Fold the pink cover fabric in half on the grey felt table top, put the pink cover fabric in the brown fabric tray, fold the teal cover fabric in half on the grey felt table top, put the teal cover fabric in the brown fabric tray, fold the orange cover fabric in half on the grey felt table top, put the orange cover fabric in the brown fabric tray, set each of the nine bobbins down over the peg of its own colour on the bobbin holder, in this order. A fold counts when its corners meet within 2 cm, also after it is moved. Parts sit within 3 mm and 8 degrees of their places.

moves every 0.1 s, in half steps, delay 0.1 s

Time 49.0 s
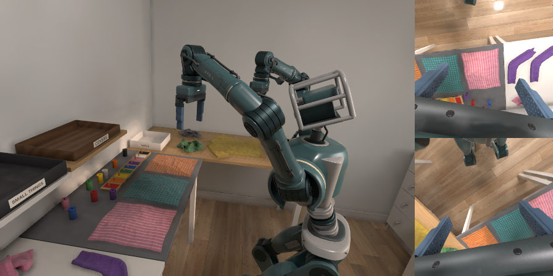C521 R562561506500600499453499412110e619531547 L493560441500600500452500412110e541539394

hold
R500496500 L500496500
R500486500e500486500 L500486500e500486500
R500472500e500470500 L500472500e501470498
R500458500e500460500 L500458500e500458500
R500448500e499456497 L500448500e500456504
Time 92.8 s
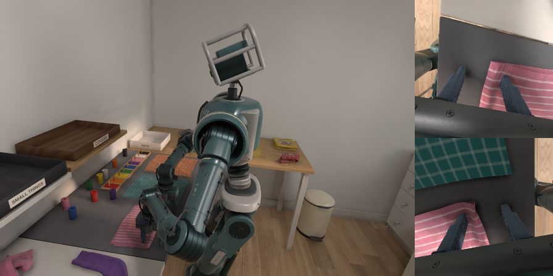C521 R466684482500600500599500488056e482626555 L460684432500600500401500512056e497615368

R504500500 L509500500
R504502500 L509502500
R504502500 L510502498
R504500500 L510500498
R504500500 L509500500
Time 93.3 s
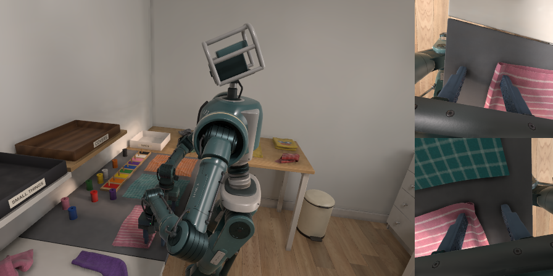C521 R467685482500600500599500488056e482626555 L462684431500600500401500512056e498614367

L504500500
hold
hold
R500488500 L500490500
R498476499 L498476499
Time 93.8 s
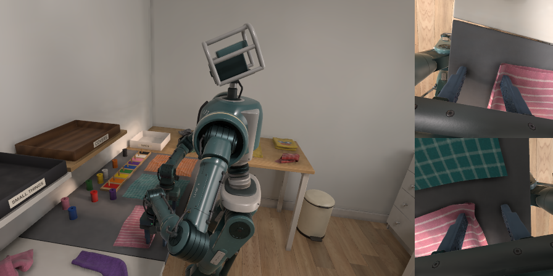C521 R467684482500600500599500488056e482626555 L464684431500600500401500512056e499614366

R496470500 L494468499
R496468500 L491468500
R493468501 L486470502
R491472500 L481472502
R491476500 L481478502
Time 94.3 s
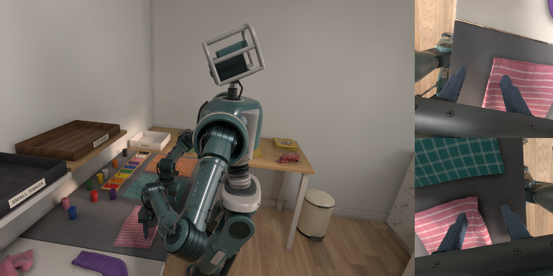C521 R466677482500600500599500488056e480624555 L462676431500600500401500512056e497612366

R493482501 L483484503
L488490501
hold
R500500500
hold
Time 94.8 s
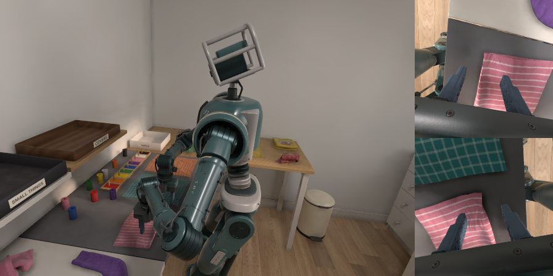C521 R465673482500600500599500488056e479623555 L458672432500600500401500512056e495612366

R500502500500500500497 L500502500500500500497
R497510501 L500512500
R496522500500500500493 L502522501500500500493
R494530499 L503528499
R496532500 L501532498500500500497
R496530498 L500530500
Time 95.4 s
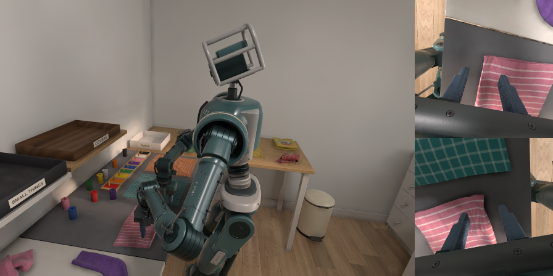C521 R464678482500600500599500488049e479624555 L458677431500600500401500512046e495613367

R498524499 L500524500
R500518500 L500518500
R500516500500500500497 L500514500
R500514500 L500514500
R500510500 L500512500500500500495
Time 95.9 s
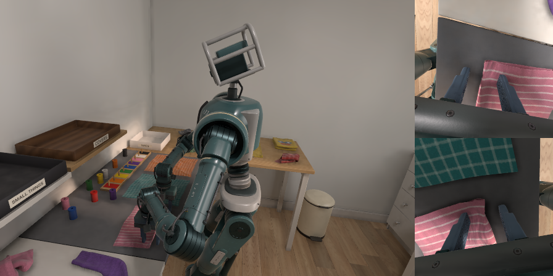C521 R464684482500600500599500488046e481625554 L458683431500600500401500512046e496615368

R500506500500500500495 L499506502
R497504501500500500490 L497502501500500500491
L496502500
R499502502500500500495 L496502500500500500495
R497502501 L494502499
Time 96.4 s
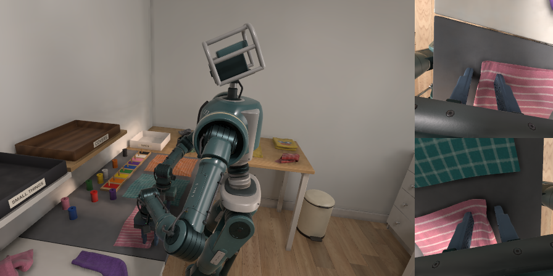C521 R463685482500600500599500488032e481625554 L458684432500600500401500512032e496615369

R497502501500500500495 L494502499500500500495
L493502501
R497502501501500498495 L494502499500500500495
L493502501
R497502501500500500493 L494502499500500500493
